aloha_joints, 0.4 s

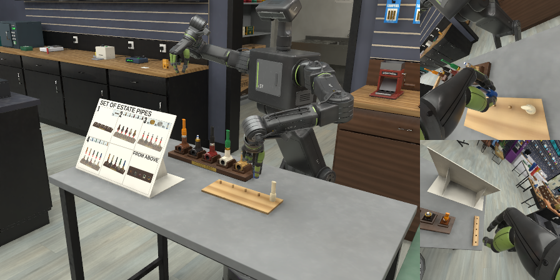R joints 110 72 -70 128 -92 96 -126, 382 -276 353, 0 0 -100, 100 0 0, 6, tips 15 32 124, 15 62 125, 7 44 74, -10 40 66, -21 39 59. L joints 76 57 -86 79 119 -94 -111, 420 317 82, 0 0 -100, 66 75 0, 11, tips 16 -34 124, 23 -60 125, 5 -61 125, -10 -41 57, -21 -41 52. Torso joints 471. Base. Camera 1250 1250 642, -53 -78 -34, -83 56 1
[1.333, 0.997, -1.505, 1.378, 2.075, -1.646, -1.937, 0.11, 0.016, -0.034, 0.124, 0.023, -0.060, 0.125, 0.005, -0.061, 0.125, -0.010, -0.041, 0.057, -0.021, -0.041, 0.052, 1.915, 1.265, -1.221, 2.231, -1.605, 1.676, -2.194, 0.06, 0.015, 0.032, 0.124, 0.015, 0.062, 0.125, 0.007, 0.044, 0.074, -0.010, 0.040, 0.066, -0.021, 0.039, 0.059, 0.471, 0.000, 0.000, 0.000]

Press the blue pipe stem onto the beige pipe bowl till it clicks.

[1.381, 0.983, -1.469, 1.645, 2.130, -1.598, -1.688, 0.00, 0.016, -0.052, 0.117, 0.022, -0.050, 0.122, 0.005, -0.052, 0.121, -0.010, -0.042, 0.056, -0.021, -0.042, 0.051, 1.915, 1.264, -1.222, 2.230, -1.605, 1.676, -2.194, 0.06, 0.015, 0.031, 0.124, 0.015, 0.062, 0.126, 0.007, 0.044, 0.074, -0.010, 0.040, 0.066, -0.021, 0.040, 0.059, 0.471, 0.000, 0.000, 0.000]
